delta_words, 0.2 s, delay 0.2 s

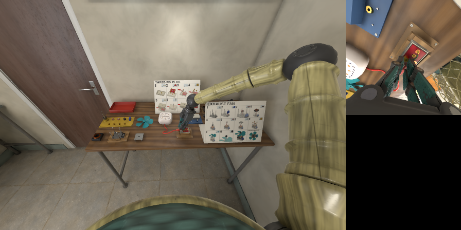R 68 638 600, -27 96 -8, 32 1 -95, 10. Camera 710, 0 66 75, 100 0 0

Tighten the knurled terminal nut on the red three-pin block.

R down 1 away 1 cw 8 open 15
